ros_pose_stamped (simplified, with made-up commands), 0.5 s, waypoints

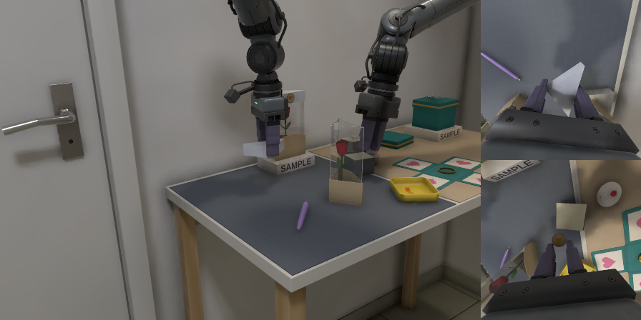R 374 -89 90, 5 20 -98, -4 -98 -20, 24. L 478 138 107, 1 0 -100, 96 -28 1, 51. Base. Camera -328 713 408, 81 -50 -32, -54 -84 -5
right_pose: {position: {x: 0.3740, y: -0.0888, z: 0.0896}, orientation: {x: -0.995, y: 0.022, z: -0.025, w: 0.099}}
right_gripper: {position: 0.0238}
left_pose: {position: {x: 0.4775, y: 0.1378, z: 0.1071}, orientation: {x: 0.800, y: 0.600, z: 0.002, w: 0.002}}
left_gripper: {position: 0.0507}
base: {forward: 0.0000, left: 0.0000, turn_left: 0.000}

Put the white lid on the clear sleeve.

right_pose: {position: {x: 0.3589, y: -0.0755, z: 0.0978}, orientation: {x: -0.948, y: -0.148, z: -0.112, w: 0.258}}
right_gripper: {position: 0.0225}
left_pose: {position: {x: 0.4404, y: 0.1387, z: 0.1642}, orientation: {x: 0.921, y: 0.389, z: -0.001, w: 0.002}}
left_gripper: {position: 0.0499}
base: {forward: 0.0000, left: -0.0001, turn_left: 0.000}
